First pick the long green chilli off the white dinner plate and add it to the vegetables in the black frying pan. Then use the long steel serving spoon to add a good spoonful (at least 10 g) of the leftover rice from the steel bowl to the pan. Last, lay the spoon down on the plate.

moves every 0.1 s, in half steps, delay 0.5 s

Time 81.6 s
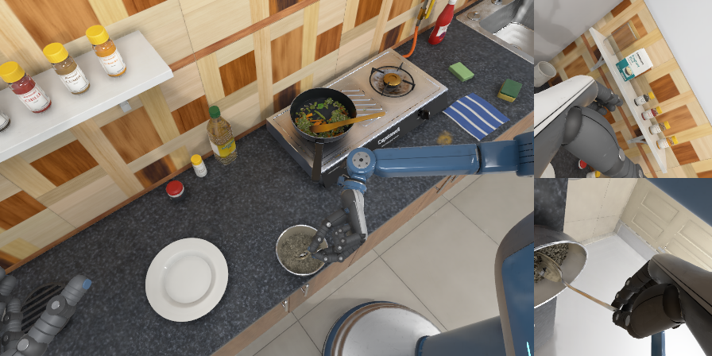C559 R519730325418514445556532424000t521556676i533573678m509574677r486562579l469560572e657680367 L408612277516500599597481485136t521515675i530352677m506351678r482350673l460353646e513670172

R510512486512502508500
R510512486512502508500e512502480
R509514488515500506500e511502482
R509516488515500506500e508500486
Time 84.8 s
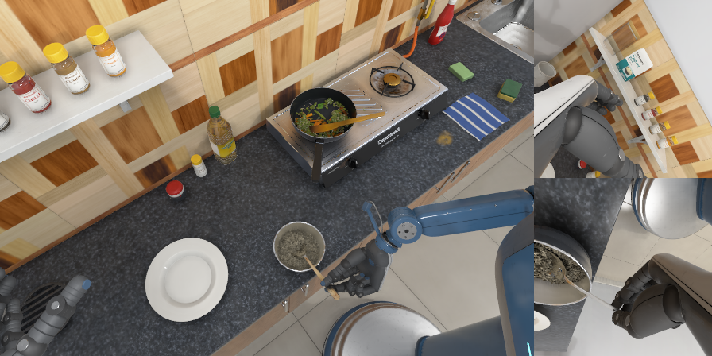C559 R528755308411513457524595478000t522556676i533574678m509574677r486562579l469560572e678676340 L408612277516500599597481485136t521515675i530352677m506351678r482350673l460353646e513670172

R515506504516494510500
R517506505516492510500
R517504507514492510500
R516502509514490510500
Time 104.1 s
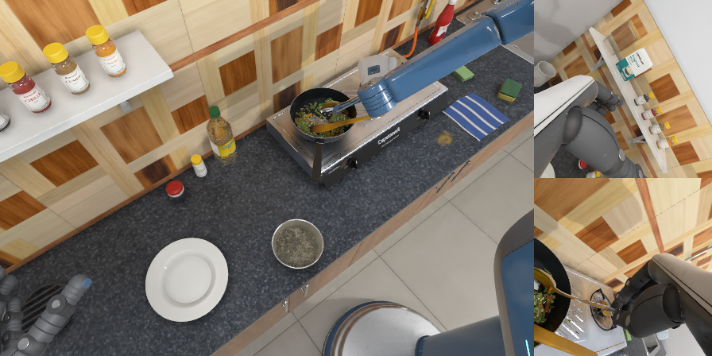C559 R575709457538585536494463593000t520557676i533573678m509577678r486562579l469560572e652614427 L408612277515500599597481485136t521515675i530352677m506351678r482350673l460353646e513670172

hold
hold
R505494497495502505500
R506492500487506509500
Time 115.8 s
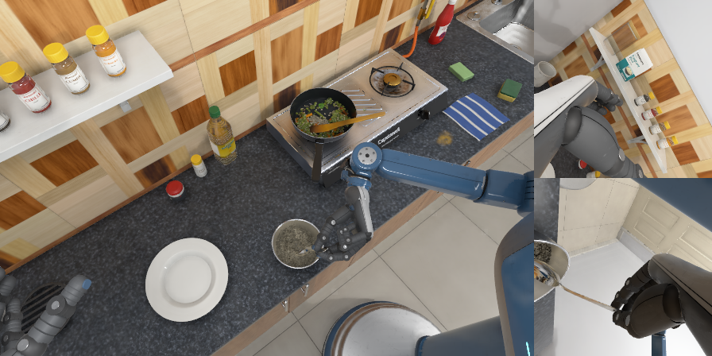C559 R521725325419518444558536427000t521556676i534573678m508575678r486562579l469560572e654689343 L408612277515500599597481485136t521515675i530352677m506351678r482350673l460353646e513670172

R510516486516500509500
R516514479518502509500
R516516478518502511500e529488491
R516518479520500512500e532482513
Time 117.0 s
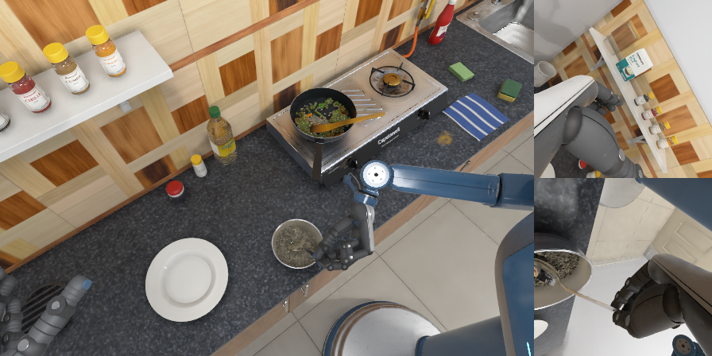C559 R523738322416518449550563440000t521556676i534573678m508575678r486562579l469560572e663686341 L408612277516500599597481485136t521515675i530352677m506351678r482350673l460353646e513670172

R508524492518502509500
R508524492518500509500e510496492
R506522493516500509500e509494505
R505520497514500508500e508492510
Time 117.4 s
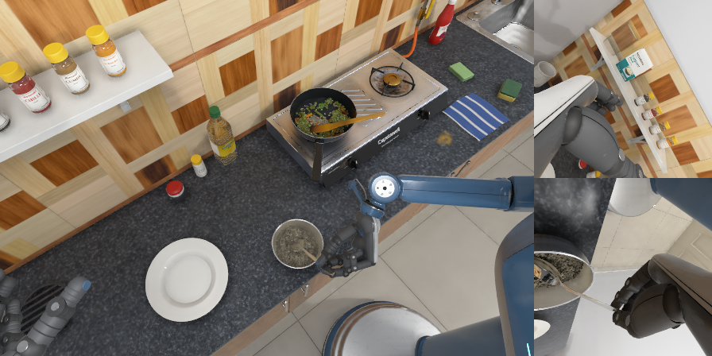C559 R525743319414518452544574449000t521556676i534573678m508575677r486562579l469560572e668683340 L408612276515500599597481485136t521515675i530352677m506351678r482350673l460353646e513670172

R504516499514500508500e506494510
R504514501514502508500e506496502
R504512501514502508500e504498493
R504508501512500508500m500493497e504500486
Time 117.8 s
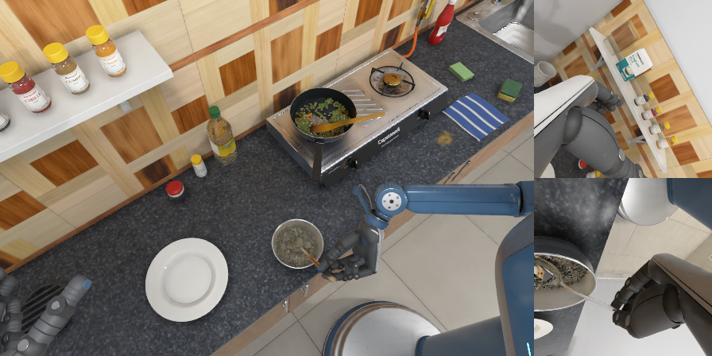C559 R526749317413517454537584460000t521556676i534573678m508575677r486562579l469560572e673680338 L408612276516500599597481485136t521515675i530352677m506351678r482350673l460353646e513670172

R504506499512500508500e504500485
R503506497514502508500e505498491
R503506495514502508500e506494500
R506506493514500508500e508494502
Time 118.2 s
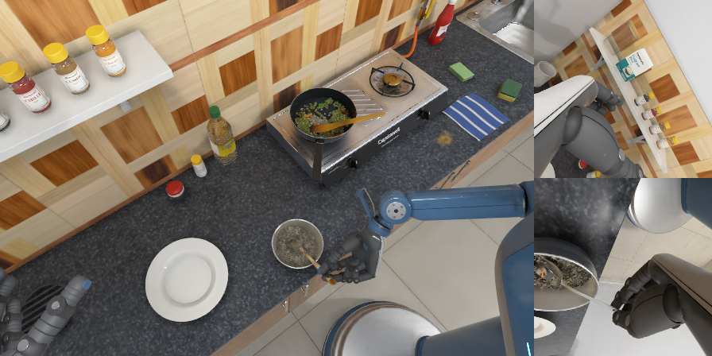C559 R526752317411516456532589468000t521556676i534573678m508574677r486562579l469560572e674679339 L408612277516500599597481485136t521515675i530352677m506351678r482350673l460353646e513670172

R508506494516500509500e508494500
R508508494516500510500
R510508494518500511500
R512508495518498511500
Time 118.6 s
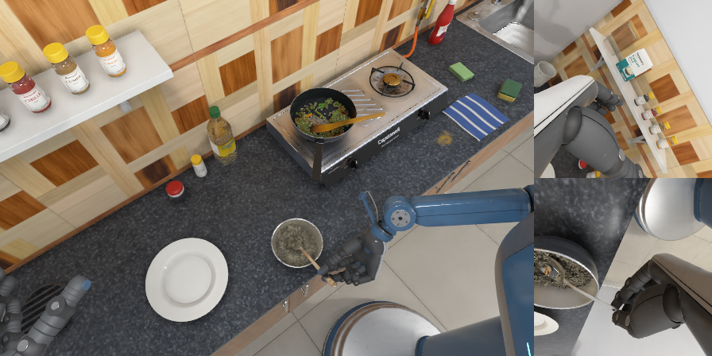C559 R526754316410515458526594478000t522556676i534574678m508574677r486562579l469560572e677678338 L408612276516500599597481485136t521515675i530352677m506351678r482350673l460353646e513670172

R513506497518496511500
R514508502518496511500
R517508505518494511500
R519508505515492512500
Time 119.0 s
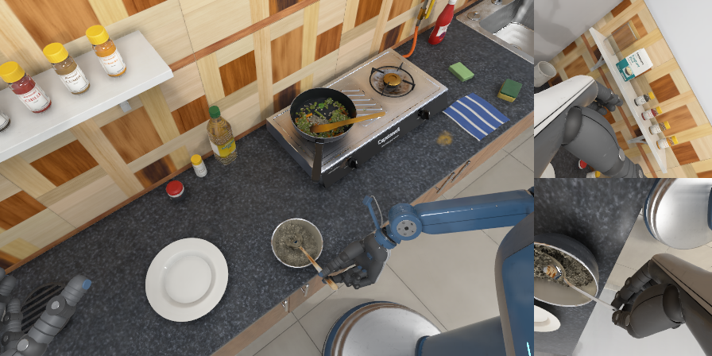C559 R527756315410513459520597487000t522556676i534574678m508574677r486562579l469560572e678676338 L408612277516500599597481485136t521515675i530352677m506351678r482350673l460353646e513670172

R519506507515490512500
R517504513515488512500
R517504515514486510500
R515502514513484512500
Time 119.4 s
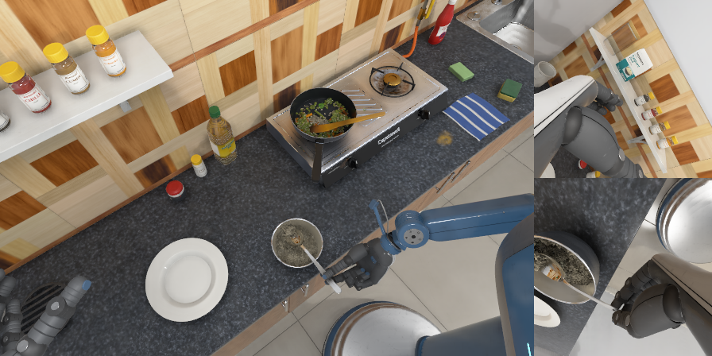C559 R530758315411511457511599503000t522556676i534574678m508574677r486562579l469560572e682674337 L408612276516500599597481485136t521515675i530352677m506351678r482350673l460353646e513670172

R515500514513484512500
R516498517511484511500
R518494517512482509500
R518484519510482509500
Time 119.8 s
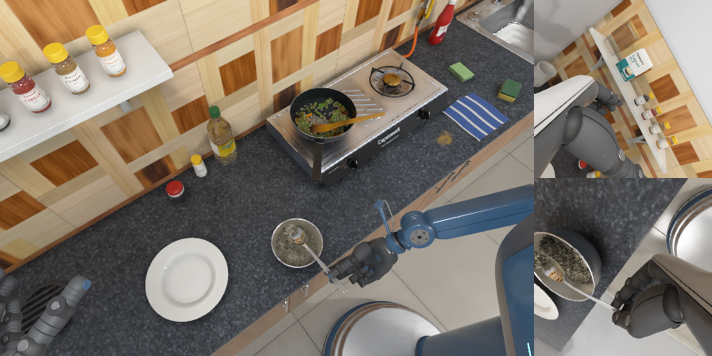C559 R534760317414508450501599514000t522556676i534574678m508574677r486562579l469560572e682671348 L408612276516500599597481485136t521515675i530352677m506351678r482350673l460353646e513670172

R518474519506482508500e470460604
R514472518505482505500
R512474516503486503500
R508484508501492502500
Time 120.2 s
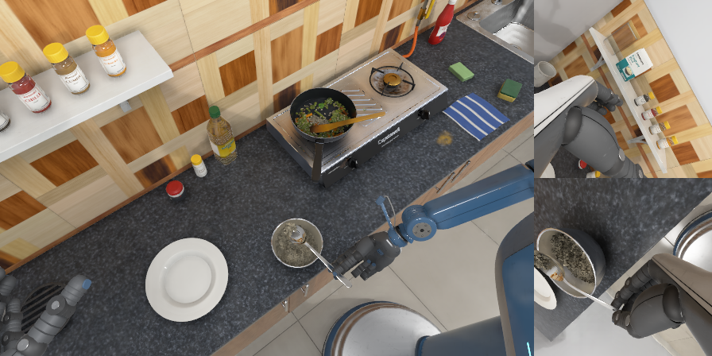C559 R536760319419506441492597521000t522556676i534574678m508574677r486562579l469560572e680668362 L408612277515500599597481485136t521515675i530352677m506351678r482350673l460353646e513670173

R504492501501496502500
R501496496
hold
R501498496499500502500
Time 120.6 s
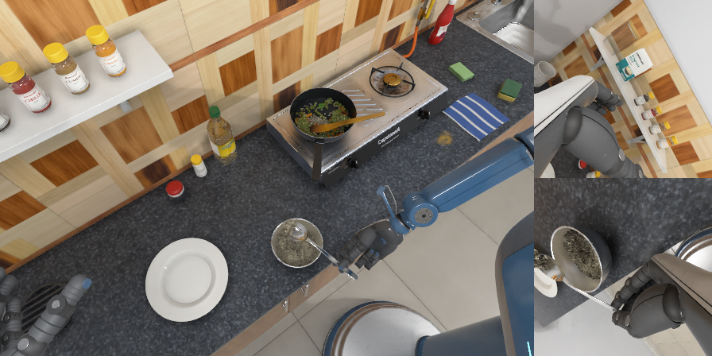C559 R540754323428506431485596524000t522556676i534574678m508574677r486562579l469560572e674658385 L408612277515500599597481485136t521515675i530352677m506351678r482350673l460353646e513670172

hold
hold
hold
hold
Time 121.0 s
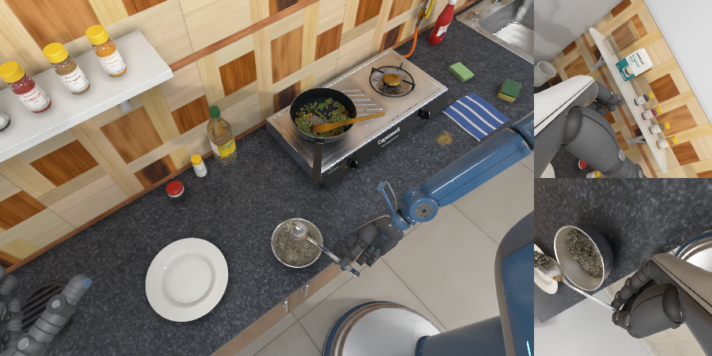C559 R540754324429506430484596524000t522556676i534574678m508574677r486562579l469560572e673657388 L408612277515500599597481485136t521515675i530352677m506351678r482350673l460353646e513670172

hold
hold
hold
hold
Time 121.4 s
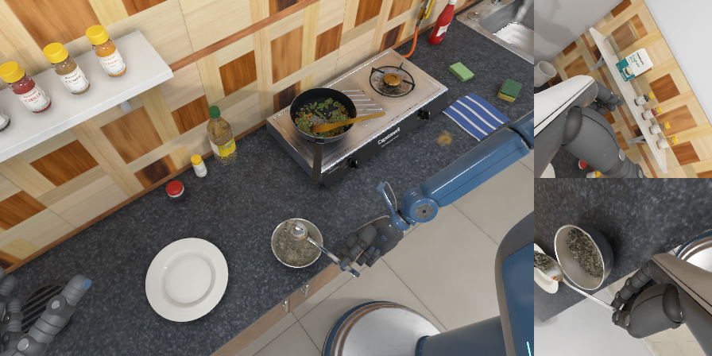C559 R540754324429505430483596524000t522556676i534574678m508574677r486562579l469560572e672656389 L408612277515500599597481485136t521515675i530352677m506351678r482350673l460353646e513670172

hold
hold
hold
hold
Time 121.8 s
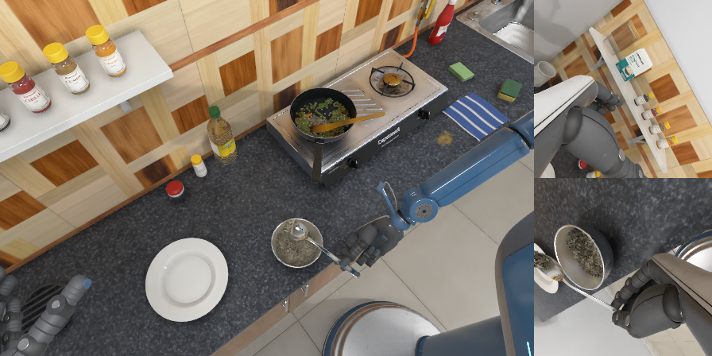C559 R540754323429505430483596524000t522556676i534574678m508574677r486562579l469560572e672656389 L408612277515500599597481485136t521515675i530352677m506351678r482350673l460353646e513670172

hold
R505482505
R507464514
R509446521i495481491m500495497
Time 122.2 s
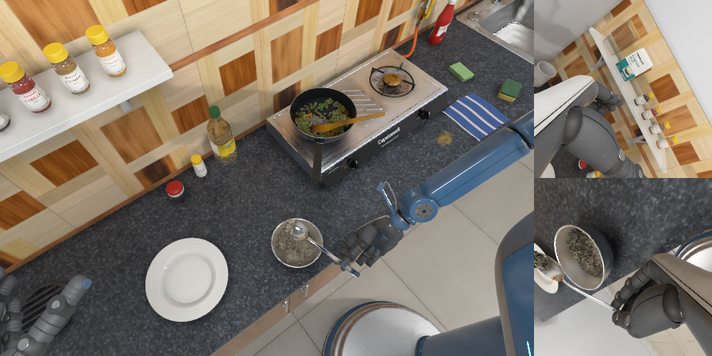C559 R540754323429505430483596524000t522556676i534574678m508574677r486562579l469560572e672656389 L408612277515500599597481485136t521515675i530352677m506351678r482350673l460353646e513670172

R510436525
R512426532
R513420537
R515420545
R515426552
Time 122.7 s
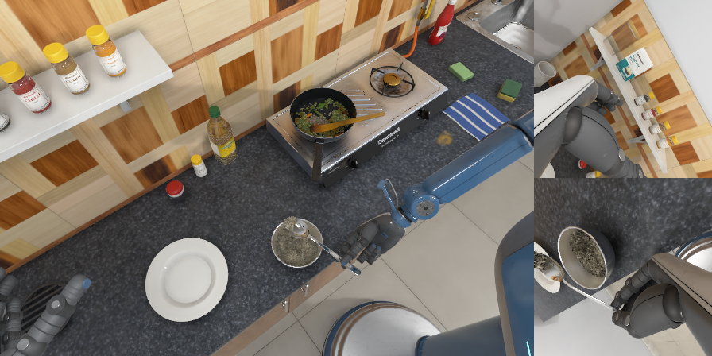C559 R541750325429505430484596524000t522556676i534574678m508574677r486562579l469560572e674654390 L408612277516500599597481485136t521515675i530352677m506351678r482350673l460353646e513670172

R516440548
R514456541497500503500
R512464539
R510468534e410410594
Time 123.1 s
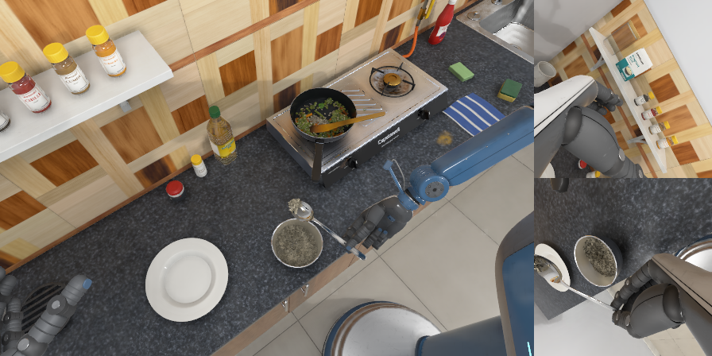C559 R543735333429507430484596525000t522556676i534573678m509575678r486562579l469560572e681643394 L408612277516500599597481485136t521515675i530352677m506351678r482350673l460353646e513670172

R508478523e400422585
R506488516499500502500e393436575
R505490512e382442568
R506490510e369440564
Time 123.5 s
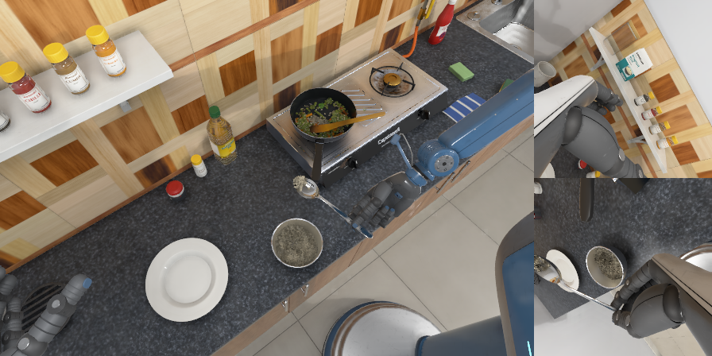C559 R547723344429506430485596524000t521556676i534573678m509575678r486562579l469560572e677623410 L408612277515500599597481485136t521515675i530352677m506351678r482350673l460353646e513670173

R508490517e372444550
R507488521e400454531
R508488517e429466518
R508488515499498502500
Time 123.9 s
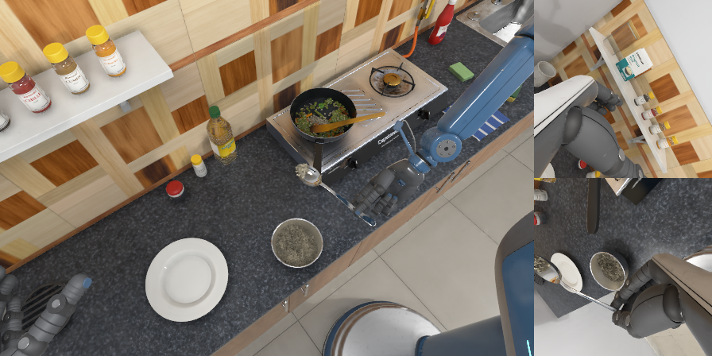C559 R549718350429506430484596523000t521556676i534573678m509575678r486562579l469560572e659606426 L408612277515500599597481485136t521515675i530352677m506351678r482350673l460353646e513670172

R509490513
R509488519
R517484544498500499500e430456506 Le496498507
R523480566e427440503
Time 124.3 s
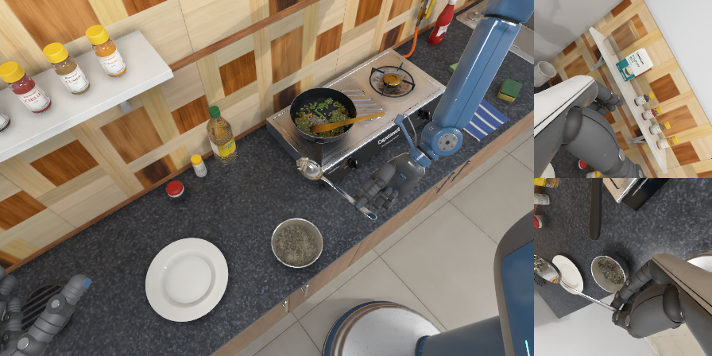C559 R550717354429506430485596523000t521556676i534573678m509575678r486562579l469560572e632594438 L408612277515500599597480485136t521515675i530352677m506351678r482350673l460353646e513670172

R525478583498498499500e449440499
R531478593e480448497
R533478600498498499500e491452495
R533480600496498499500e483462495
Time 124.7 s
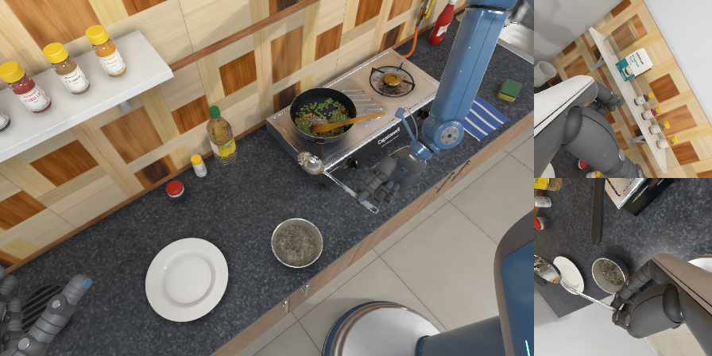C559 R551715359429506429485596523000t521556676i534573678m509575678r486562579l469560572e618587440 L408612277515500599597481485136t521515675i530352677m506351678r482350673l460353646e513670172

R531484601497498497500
R529488601499498498500
R526490602499498496500
R526492604498500493500
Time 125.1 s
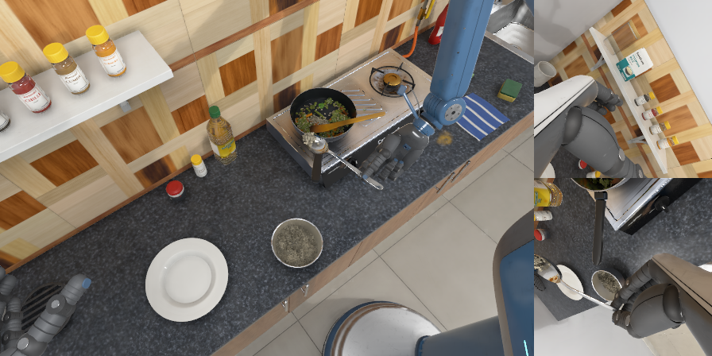C559 R557710380430507429487597522000t521556676i534573678m509575677r486562579l469560572e604570439 L408612277516500599597480485136t521515675i530352677m506351678r482350673l460353646e513670173

R525492606500500494500
R524494604500500494500
R524494604501500490500
R524494604504498486500
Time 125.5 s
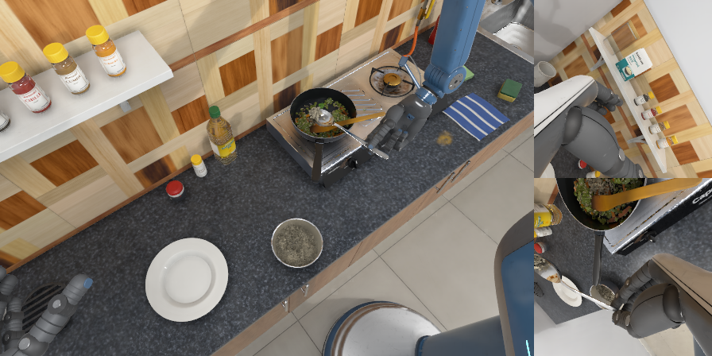C559 R564707402432509427491597521000t521556676i534573678m509575677r486562579l469560572e597564438 L408612277515500599597481485136t521515675i530352677m506351678r482350673l460353646e513670173

R518494586511496482500e458496493
R512494557517496476500e422484483
R506496531522496471500e409472475
R503496511524496471500
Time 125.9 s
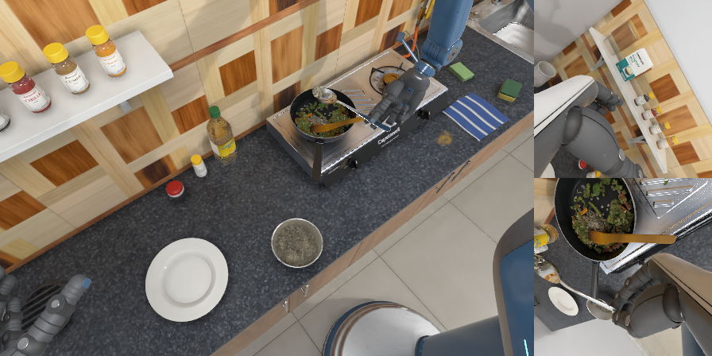C559 R568706423433513427497598520000t521556676i534573678m509575677r486562579l469560572e595564438 L408612277515500599597481485136t521515675i530352677m506351678r482350673l460353646e513670172

R503496503526494472500
R503496503526492472500
R505498505526490472500
R503502505528490474500e451464468
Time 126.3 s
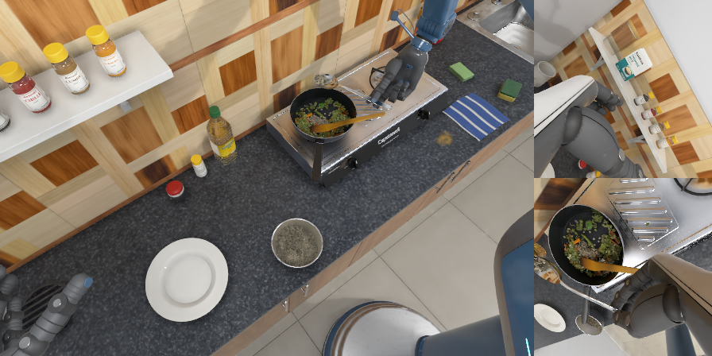C559 R572706442438527426510596526000t521556676i534573678m509575677r486562579l469560572e585562436 L408612277515500599597481485136t521515675i530352677m506351678r482350673l460353646e513670172

R501502504529490477500e466462472
R501502504529488477500
R501502502529488477500
R500502500531488477500
